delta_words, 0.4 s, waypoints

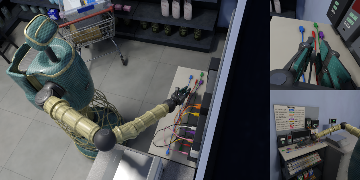R 139 1436 895, 58 41 70, 77 0 -63, 15. Base. Camera 1503, -13 83 54, 99 15 0

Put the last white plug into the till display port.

R left 21 up 19 near 43 tipnear 3 cw 26 tipleft 3 close 15 B500500500
